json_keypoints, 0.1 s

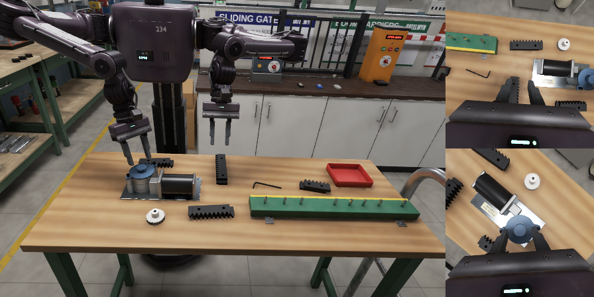R 476 1 114, 22 21 -95, 70 -71 1, 50. L 449 251 167, 38 0 -93, 0 -100 1, 35. Base. Camera 1147 228 587, -84 4 -54, 2 100 5
{"right": {"points": [448.7, -24.6, 227.7, 451.2, 25.5, 113.3, 500.2, -24.1, 113.9]}, "left": {"points": [403.7, 251.5, 278.1, 449.0, 223.6, 167.2, 448.9, 278.3, 166.9]}, "base": [0.0, 0.0, 0.000]}

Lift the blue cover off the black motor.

{"right": {"points": [448.1, -24.3, 227.4, 451.3, 26.3, 113.2, 499.4, -24.2, 113.5]}, "left": {"points": [403.8, 251.6, 278.0, 449.2, 223.9, 167.0, 449.1, 278.6, 166.8]}, "base": [-0.1, 0.1, 0.000]}
